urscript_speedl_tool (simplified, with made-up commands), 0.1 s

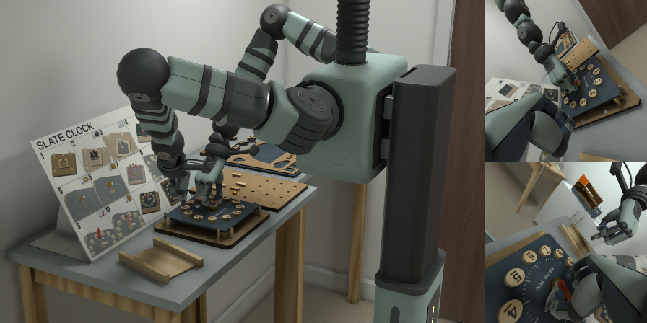R -76 685 1594, 2 100 1, -50 2 -87, 13, tips 14 21 91, 14 57 92, 6 36 57, -8 34 50. L -139 630 1472, -1 100 0, -6 0 -100, 0, tips 18 -37 67, 14 -40 105, 5 -36 62, -8 -34 55. Base. Camera 741, 0 34 94, 100 0 0

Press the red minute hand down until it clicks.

right: speedl(in_tool([0.007, -0.006, -0.011, -0.02, -0.03, 0.00]), a=5)
right: rq_move(211)
right: set_thumb([0.000, 0.000, 0.000])
right: set_index([0.000, 0.000, 0.000])
right: set_middle([0.000, 0.000, 0.010])
right: set_ring([0.000, 0.000, 0.000])
left: speedl(in_tool([0.000, 0.000, 0.000, 0.00, 0.00, 0.00]), a=5)
left: rq_move(255)
left: set_thumb([0.000, 0.000, 0.000])
left: set_index([0.000, 0.000, 0.000])
left: set_middle([0.000, 0.000, 0.000])
left: set_ring([0.000, 0.000, 0.000])
set_base([0.000, 0.000, 0.00])
